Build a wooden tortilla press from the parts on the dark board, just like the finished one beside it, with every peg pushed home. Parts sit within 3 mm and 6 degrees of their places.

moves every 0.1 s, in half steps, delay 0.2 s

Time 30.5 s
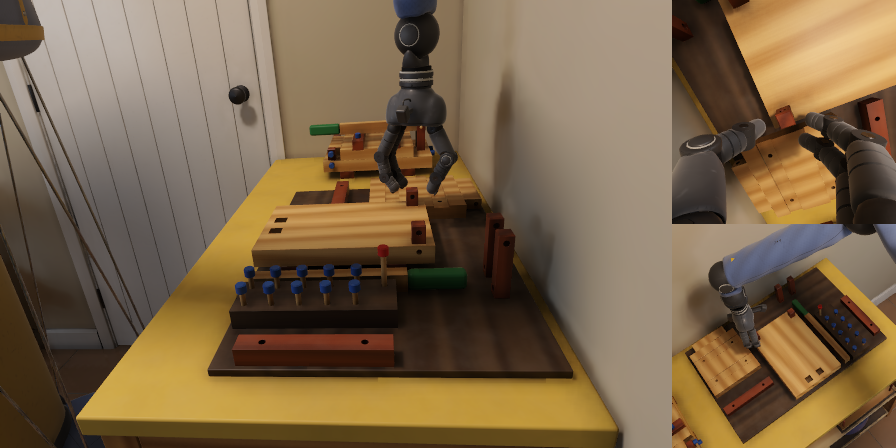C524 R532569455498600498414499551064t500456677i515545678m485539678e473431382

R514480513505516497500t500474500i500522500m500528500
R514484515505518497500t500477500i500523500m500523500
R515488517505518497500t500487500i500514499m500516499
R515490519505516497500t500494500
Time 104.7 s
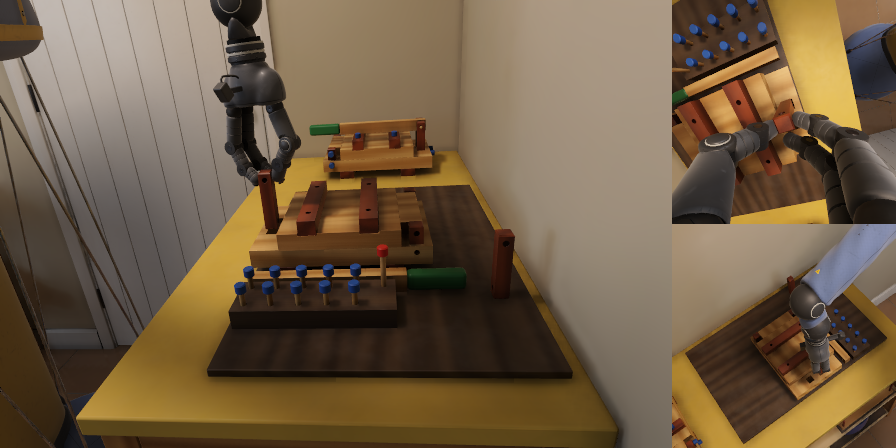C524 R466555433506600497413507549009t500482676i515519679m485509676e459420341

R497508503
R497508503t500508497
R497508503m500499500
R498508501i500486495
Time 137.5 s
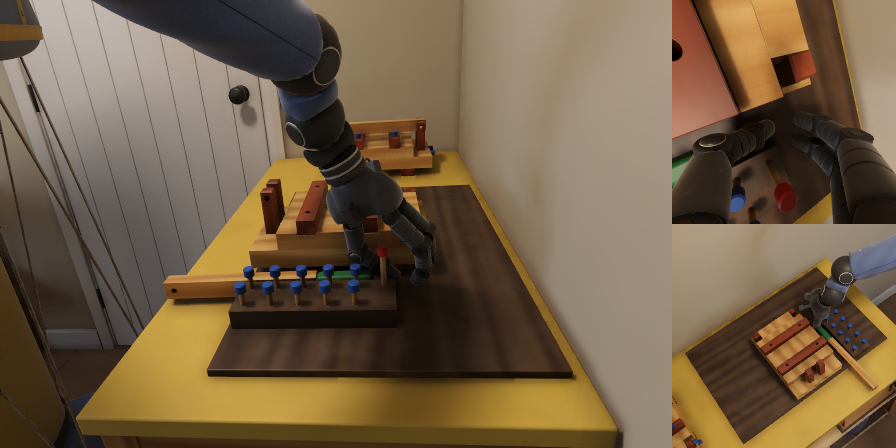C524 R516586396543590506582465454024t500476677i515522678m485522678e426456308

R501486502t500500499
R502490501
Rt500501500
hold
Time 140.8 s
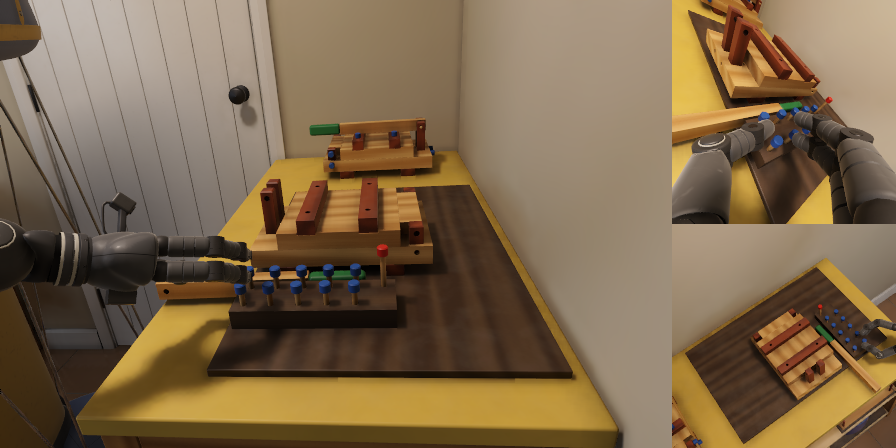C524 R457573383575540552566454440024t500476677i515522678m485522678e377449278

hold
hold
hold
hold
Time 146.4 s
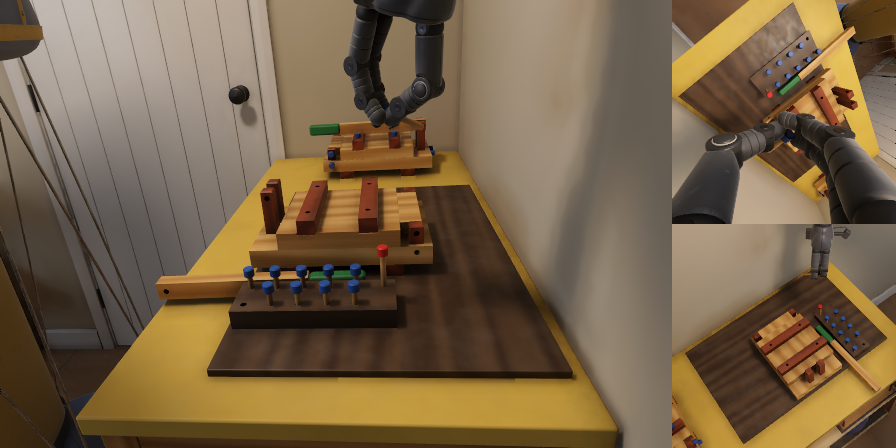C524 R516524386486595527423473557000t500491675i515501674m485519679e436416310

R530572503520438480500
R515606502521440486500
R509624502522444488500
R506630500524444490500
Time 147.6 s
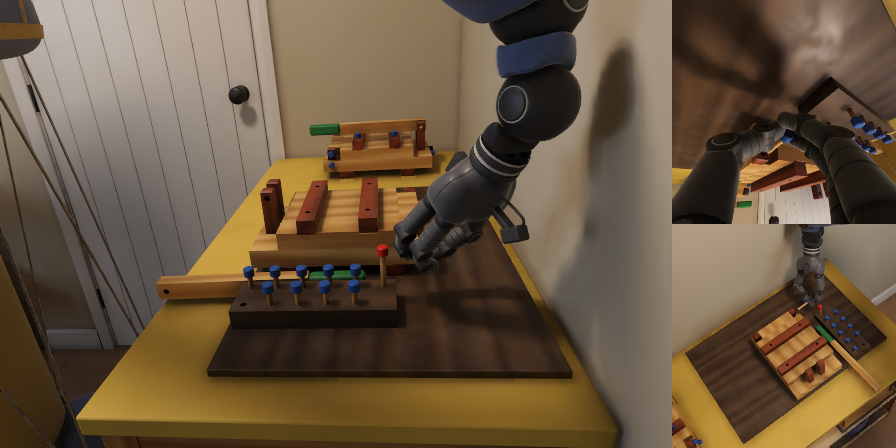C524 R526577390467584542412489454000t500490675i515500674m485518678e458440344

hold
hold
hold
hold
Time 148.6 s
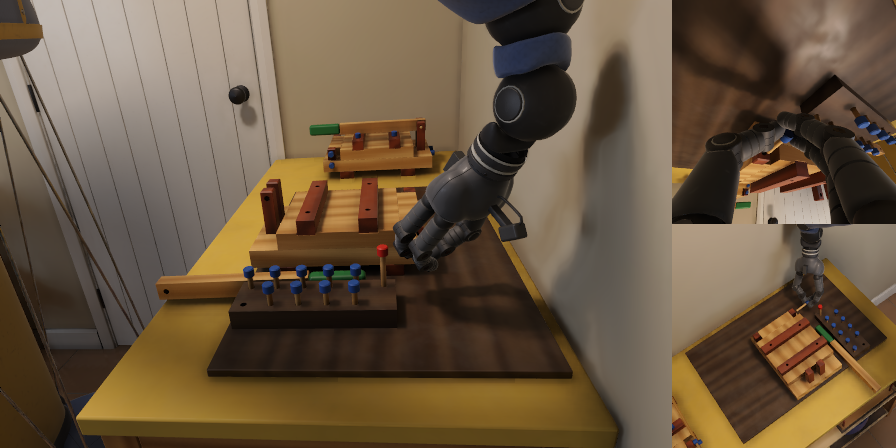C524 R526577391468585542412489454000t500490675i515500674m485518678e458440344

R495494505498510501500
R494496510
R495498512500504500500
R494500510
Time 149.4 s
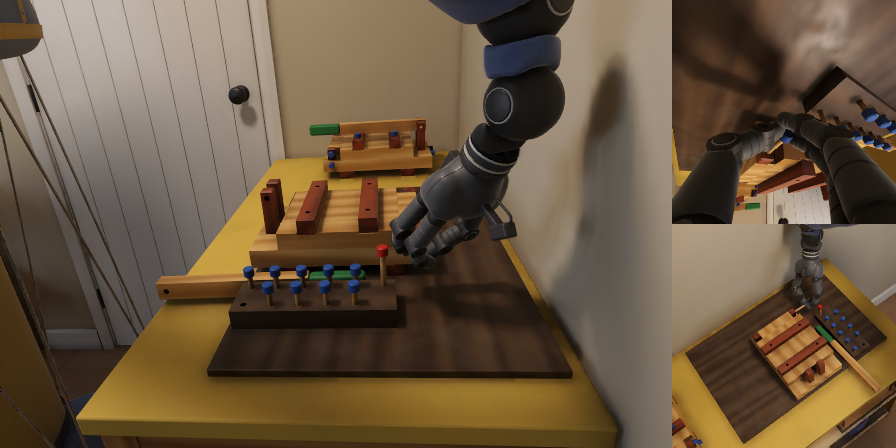C524 R525577393470585543409488461000t500490675i515500674m485518678e456441341

R498496509
R498496509
R498496509
hold
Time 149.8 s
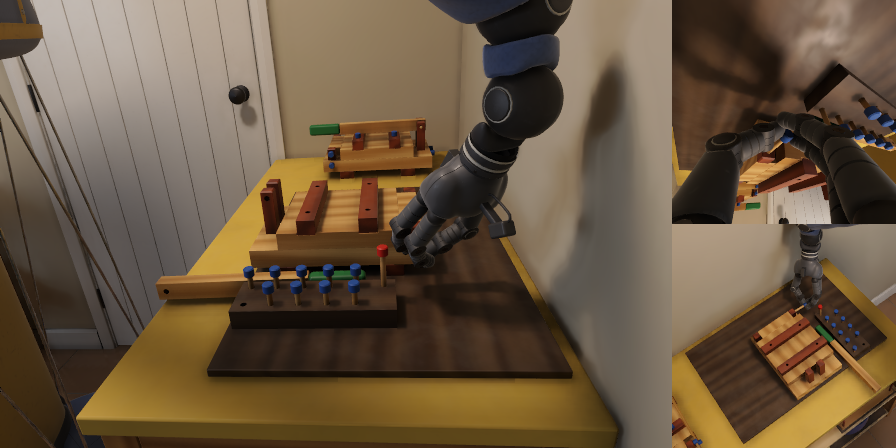C524 R526577394470585543409488461000t500490675i515500674m485518678e456441341

R498496507
R498496507
hold
hold
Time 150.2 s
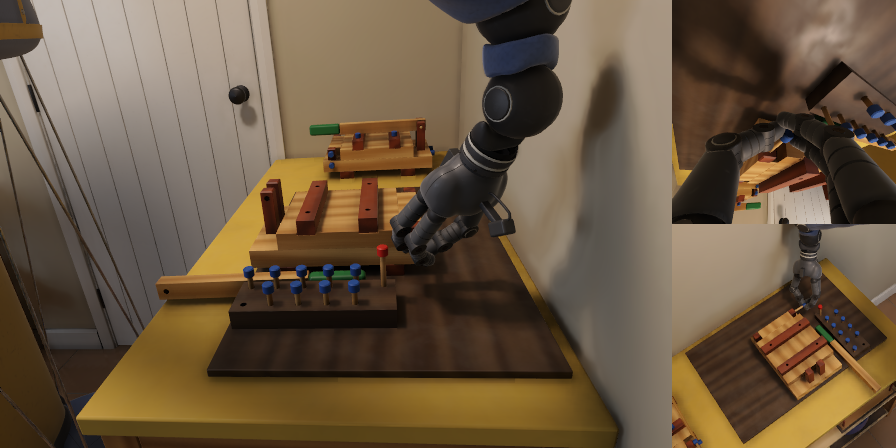C524 R526577395470585543409488461000t500490675i515500674m485518678e457441342

R497496503
hold
hold
hold
hold
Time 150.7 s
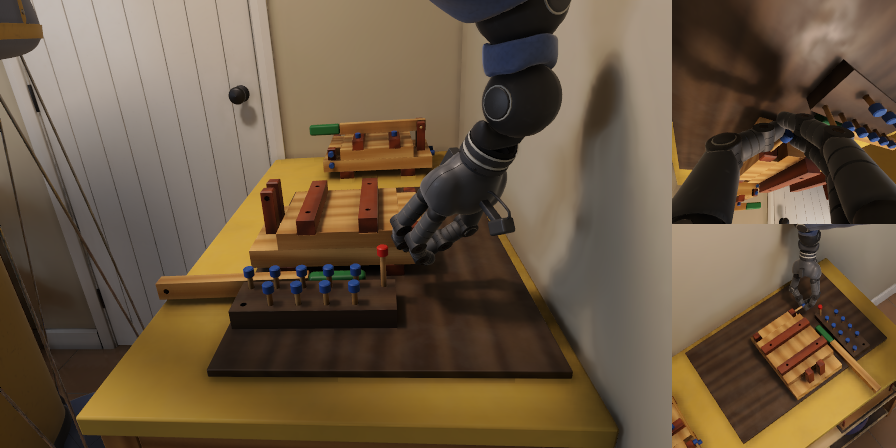C524 R526577395470585544409488461000t500490676i515500674m485518678e457441342

hold
hold
hold
hold
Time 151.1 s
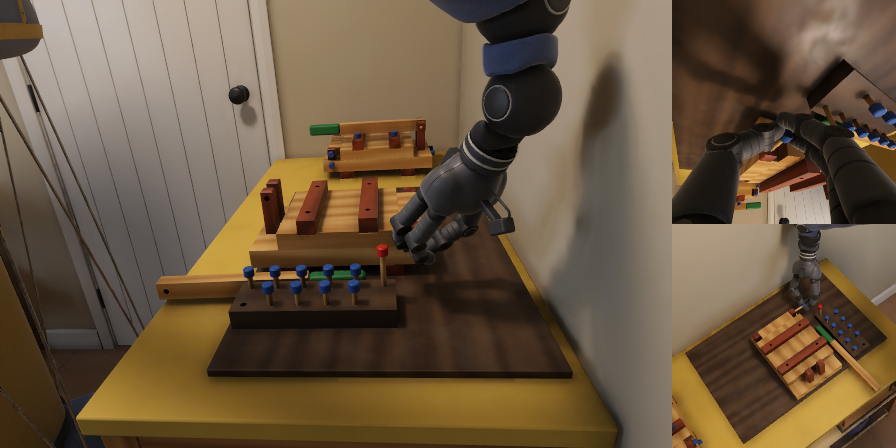C524 R526577395470585544409488461000t500490676i515500674m485518678e457441342

hold
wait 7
Rt500516493m500474488
hold
hold
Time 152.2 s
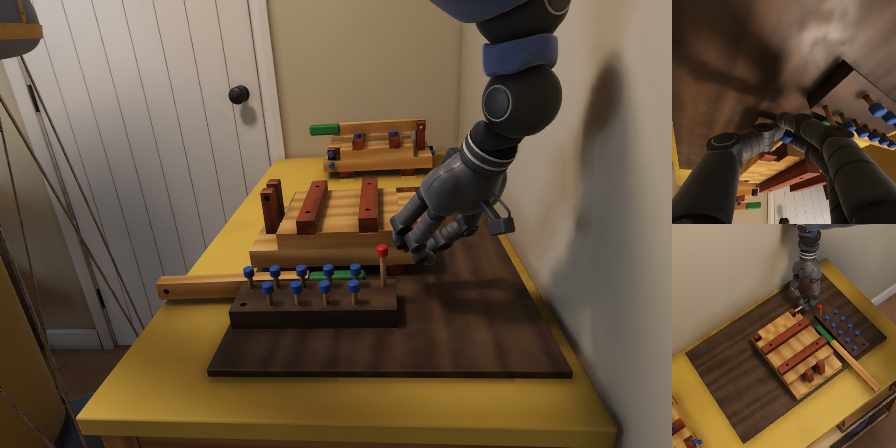C524 R526577395470585544409488461000t500490676i515500674m485518678e457441342

R496496501t500514494i500495497m500478490
Rt500506498i500498499m500490497
Rt500499500i500501500m500501500
Rt500498500i500502500m500502500
R498494501t500497499i500503500m500503499
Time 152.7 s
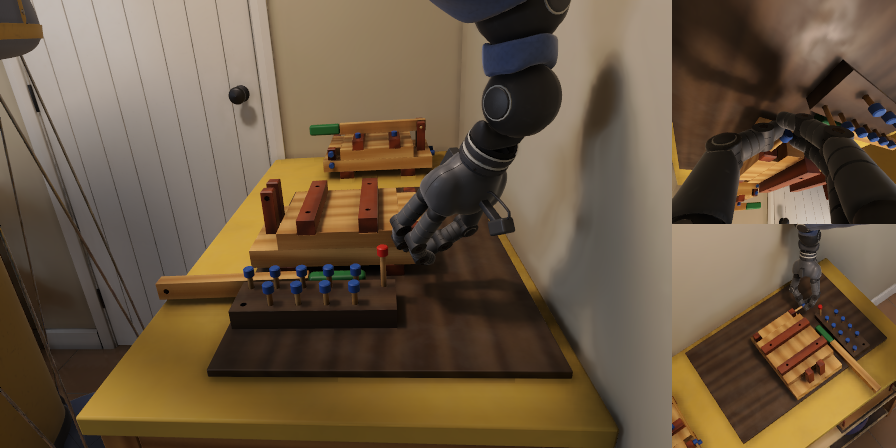C524 R526577395470585544409488461000t500489676i515500674m485518678e457441342

R498490501t500496499i500504500m500503499
R503480495t500489500i500514502m500510500
R506472490498504499500t500482501i500522503m500517500
R505464488496512499500t500476501i500529503m500522500
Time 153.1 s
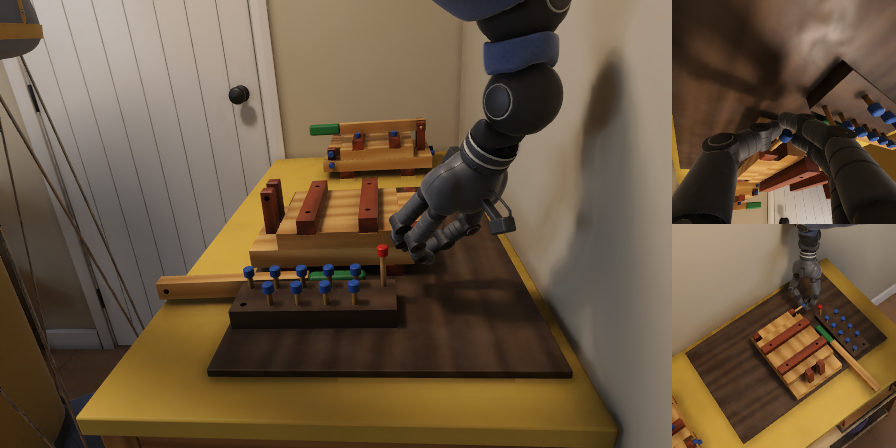C524 R526575395470585544409488461010t500483676i515506674m485524678e457440341

R501464489494522500500t500474500i500531503m500525500
R497470495492532500500t500473500i500530502m500526500
R494476502490538501500t500477500i500529501m500522500
R493476506488542501500t500486500m500511500
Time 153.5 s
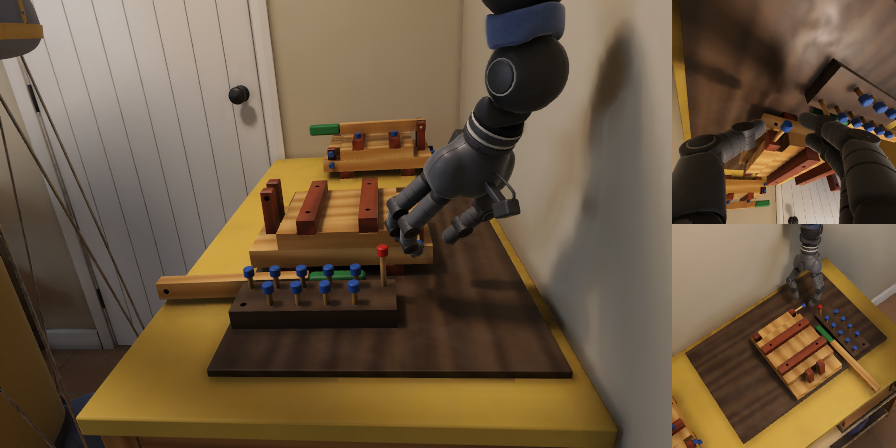C524 R528568392477587543404487476073t500451677i515542679m485553678e452437332

R495476505488544501500i500510499m500502500
R495476505488544501500m500498500
R495478505488544503500e480498472
R494482508489542505500i500501500
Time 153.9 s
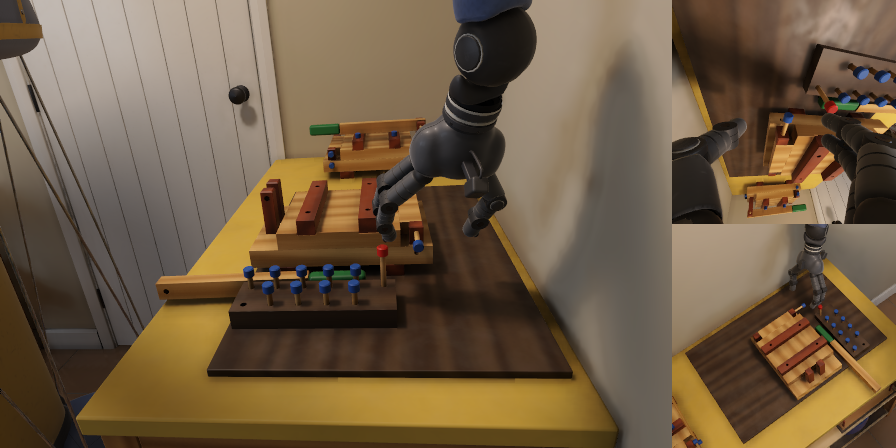C524 R528564393490591540401485508101t500438677i515560678m485563678e444437321

R493482512489542505500
R493486514489542507500
R490492517491544506500
R490496519492544508500
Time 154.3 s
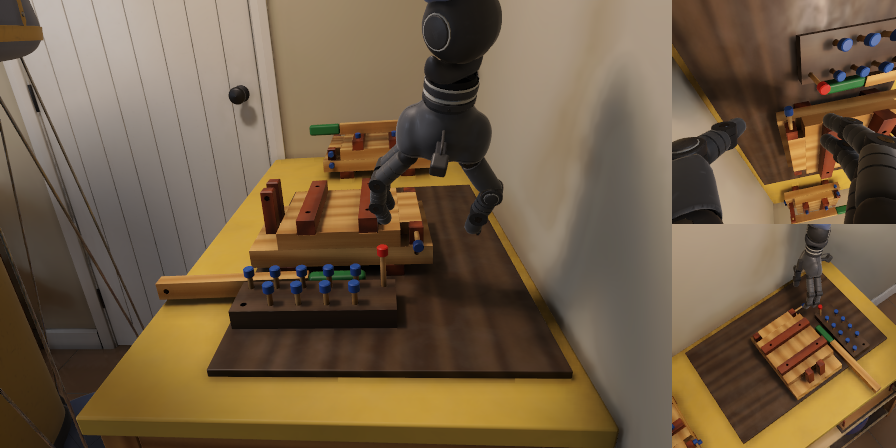C524 R527561394498594535408484536101t500438677i515561678m485562678e440437317

R489496519492542508500
R491496521492540508500
R490496519492542510500
R491496521495542512500e515506519
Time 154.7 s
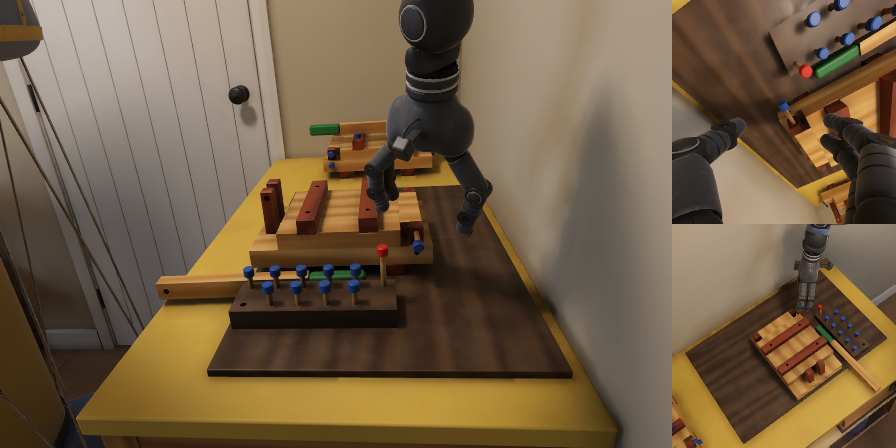C524 R526561398502596529426482565101t500438677i515561678m485562678e440439317

R489498521495542512500
R490498519495542512500
R491502515495542512500
R493504512497542511500
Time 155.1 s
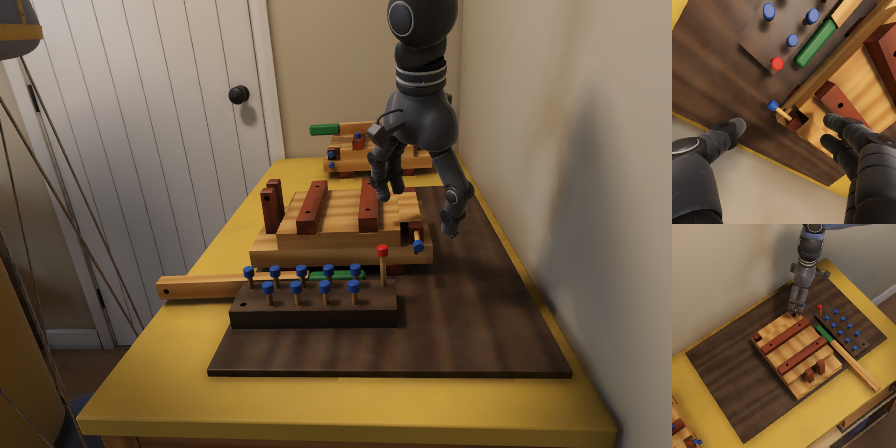C524 R524561402502597523455480587101t500438677i515561678m485562678e442440319

R495508512499542513500
R494514510499540513500
R496518509499534511500
R495522505500524506500
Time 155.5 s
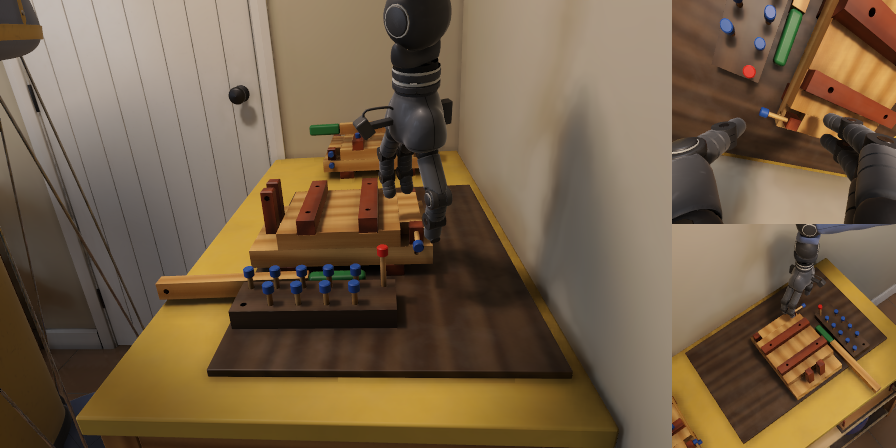C524 R523564404500598521486479597101t500438677i515561678m485562678e443444322

R497526503501514504500
R497520503501506502500
R499512502
R499504502
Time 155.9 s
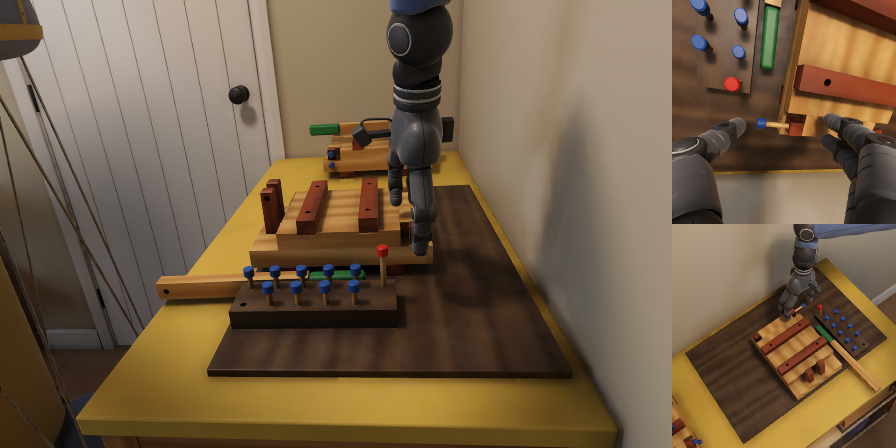C524 R523570405499598522499478598101t500438677i515561678m485562678e443448324

hold
hold
hold
hold
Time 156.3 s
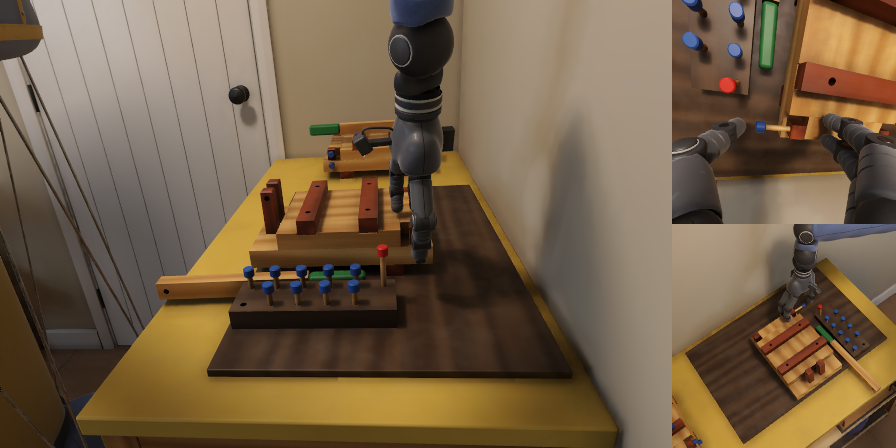C524 R523571405499598521499479598101t500438677i515561678m485562678e443448324

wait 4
R499500511498504499500t500499500i500501500
R499504519493506498500
R499506519491504498500e521500526
R498504515490502501500e522498527
R498504509490500501500
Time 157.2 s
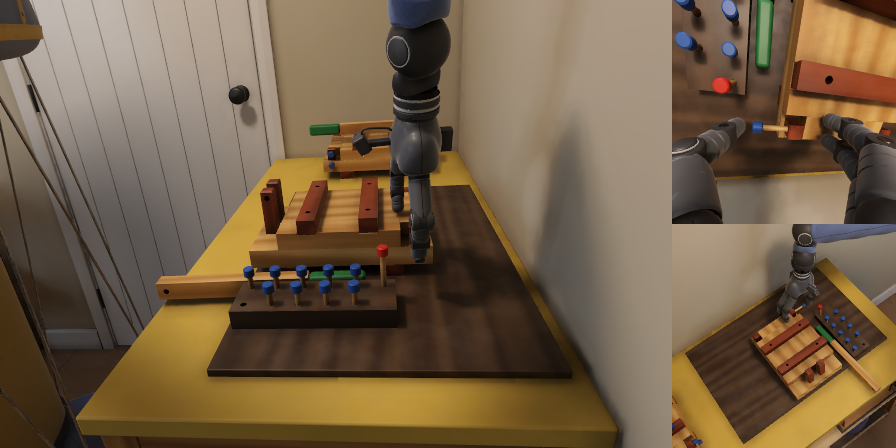C524 R523572407500598519501481598102t500437677i515562678m485562678e446448327

R498510507492500500500
Rm500501500
Rm500502500
hold
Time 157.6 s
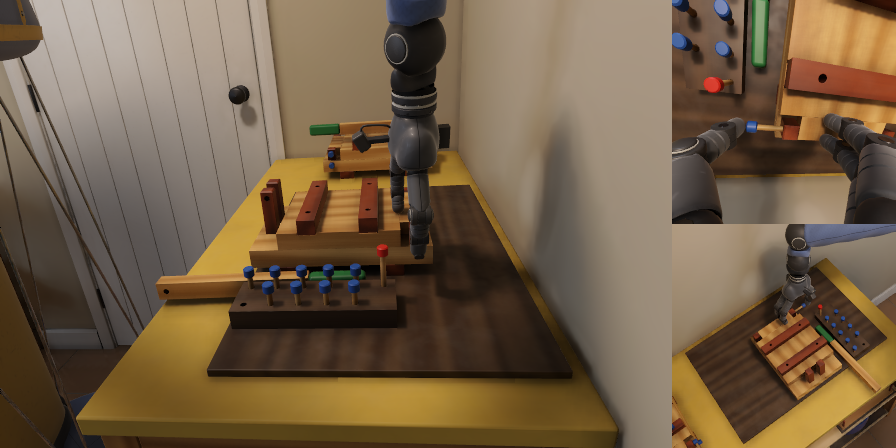C524 R523571408501599515502485599102t500437677i515562678m485561678e447448329

hold
hold
R497510505496498499500t500508500i500491501m500491501
R498508507498498499500t500512500i500487501m500487501
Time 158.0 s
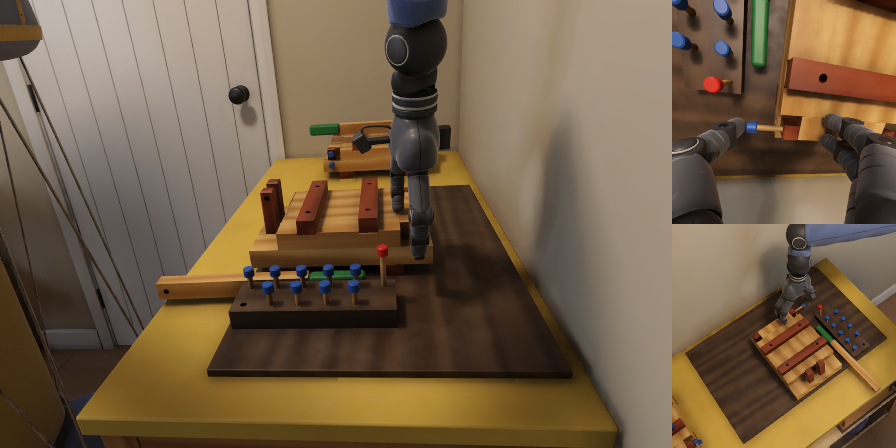C524 R523572408500599516501484599102t500437677i515562678m485561678e447448329

R498508507498498501500t500499499i500487500m500487500
R498508507498498501500t500499500m500488500
R498508507498498501500i500488500m500488500
R497506505i500487500m500487500
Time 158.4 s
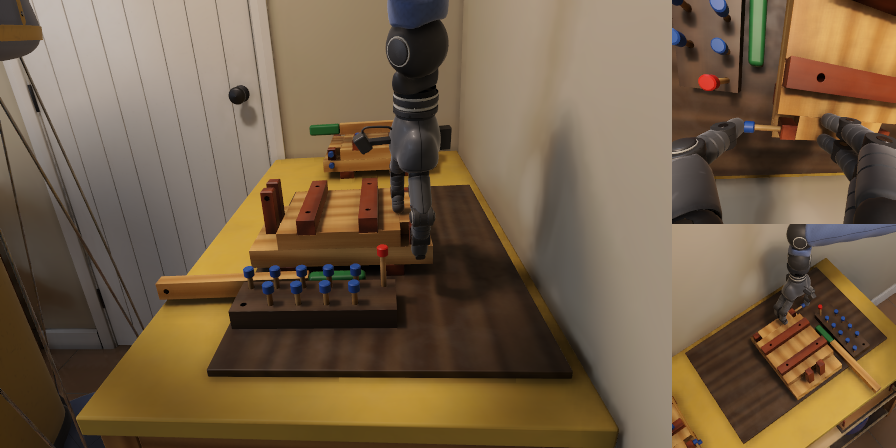C524 R524572410500598519500481598099t500434676i515556678m485555678e447449328

R497506505498498499500
R497508505i500488500m500488500
R497508505498498501500i500488500m500488500
R498508507498498501500i500488500m500488500
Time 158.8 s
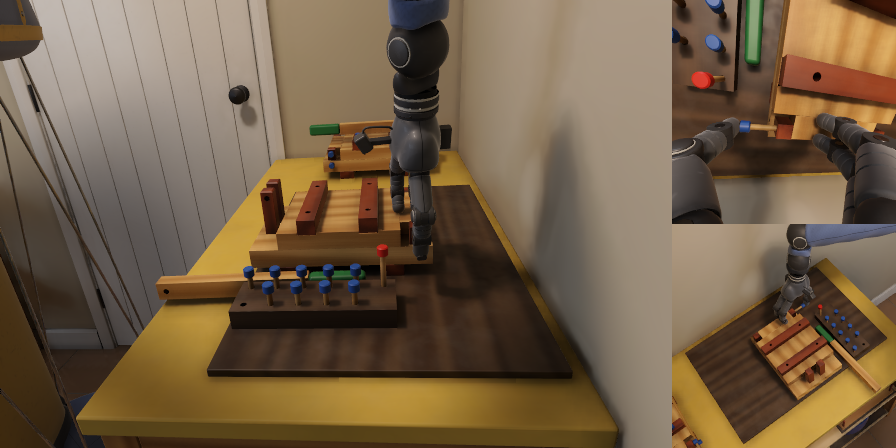C524 R524572411500598520498480598098t500430676i515551678m485550678e446449328

R496508507498496501500i500488500
R496508507498496501500t500513501i500498500m500498500
R496508507500498500500t500521501i500493499m500493499
R496508507500498500500t500530500i500487498m500487498
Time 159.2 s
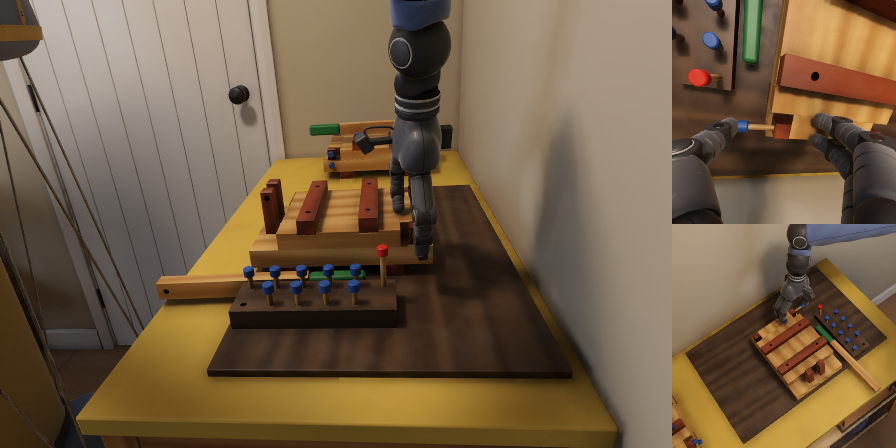C524 R524572411499598522497478597095t500430676i515548678m485547678e447449328

R497506511500496500500t500534499i500482498m500482498
R496506516502496499500
R495508514502496499500t500529497i500483498m500483498
R496508507502496499500t500526495i500482497m500482497
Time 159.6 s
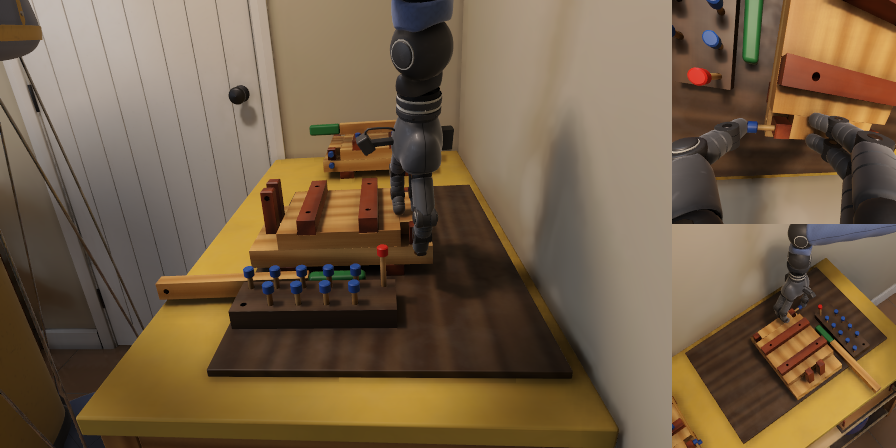C524 R524572412499597525495475597063t500452676i515537677m485537677e446450328

R496508501t500524495i500481497m500481497
R494506493500498500500i500484498m500484498
R493504489502498501500t500501501i500510503m500511503
R494500485504498501500t500498502i500516504m500517504
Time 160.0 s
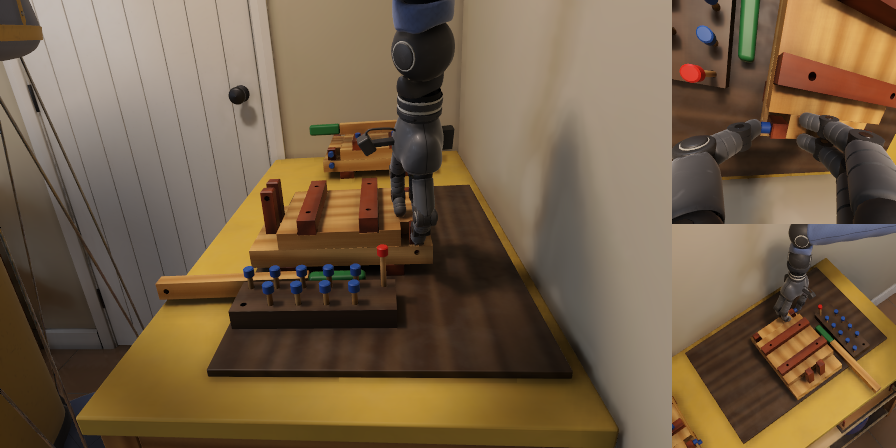C524 R524571411498596527494473596037t500464675i515524675m485524675e445450327

R495498487504500501500i500519504m500519504
R493494489504500499500i500513502m500513502
R495492495504500499500i500501500m500501500
Ri500496499m500496499
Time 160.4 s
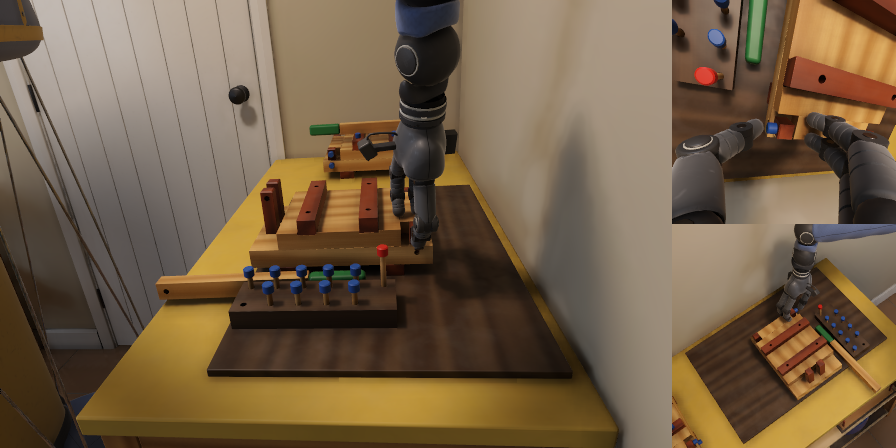C524 R524571409498595531494469595061t500461677i515544679m485544679e443450324

Ri500494499m500494499
hold
hold
hold
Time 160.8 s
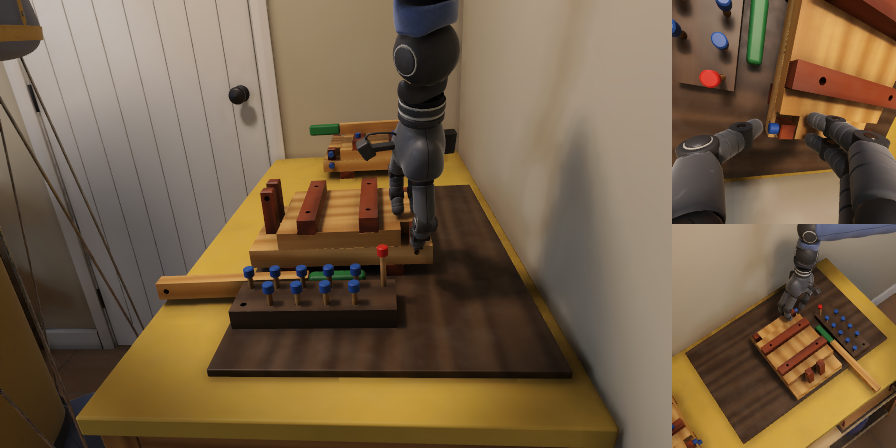C524 R524571409498595531494469595055t500461677i515538678m485538678e442450323

hold
R498488501t500509500i500491500m500491500
R496476499499500498500t500513500i500487500m500487500
R484458494502500493500t500513500i500487500m500487500
R467446486507498486500t500504499i500497499m500497499
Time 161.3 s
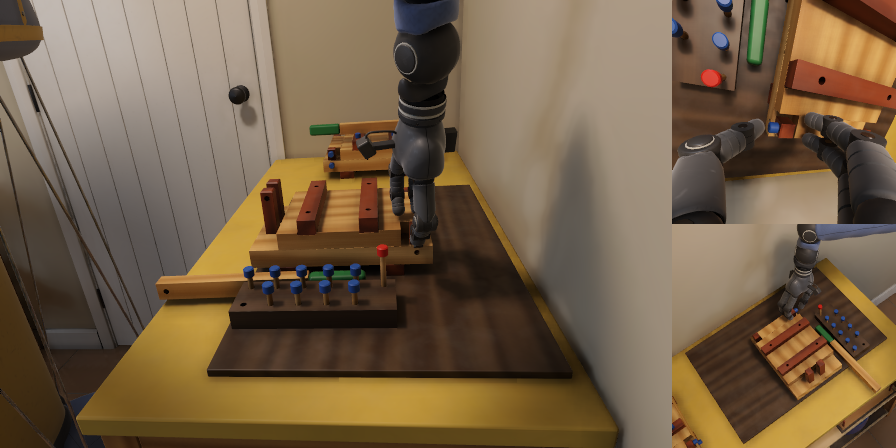C524 R524569408499595531494469595040t500468677i515531678m485531679e442449322

R450450476510498477500t500511496i500491497m500491497e421478411
R436462467513498472500t500504499i500497499m500497499e399478398
R426472463517498469500t500510497i500492498m500492498
R420484461518498466500t500514495i500489497m500489497
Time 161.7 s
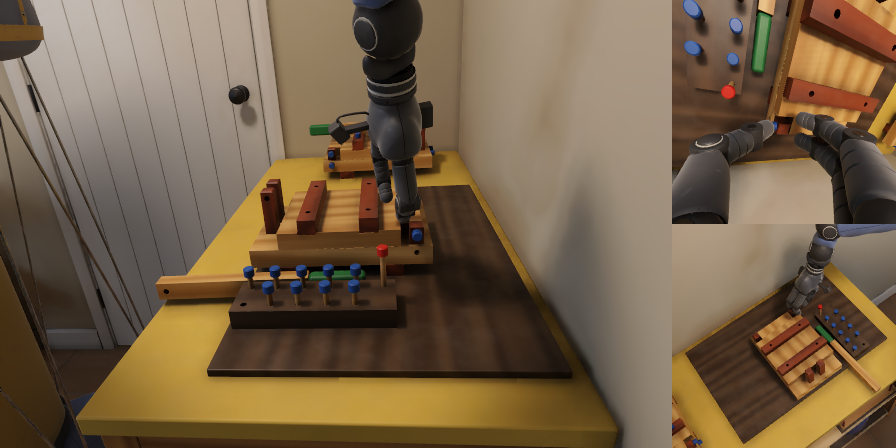C524 R515559403513592537488465593020t500479675i515522677m485522677e426444305

R415494458518498466500t500498501i500502501m500502501
R405500452520498464500t500491504
R401502451523498461500i500507503m500507503
R398506448524498459500
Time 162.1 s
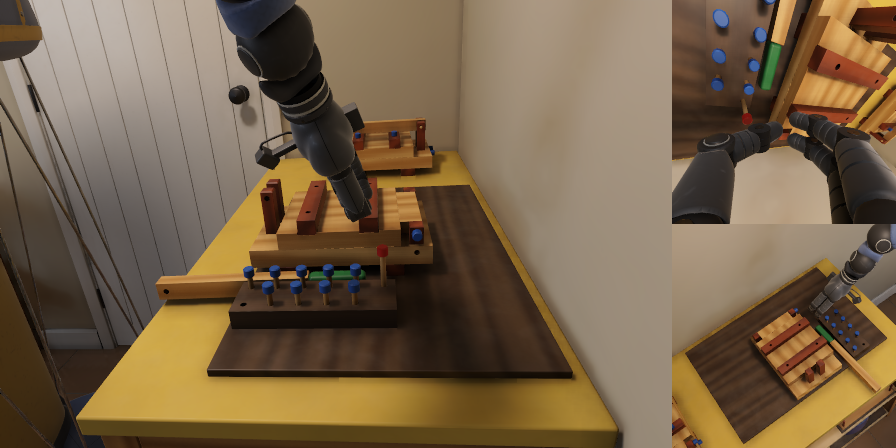C524 R498557395533581548476458588016t500481675i515520677m485520677e399440285

R406514450522498459500
R414526454522498459500t500499500
R426548461523498461500
R438570467523498461500
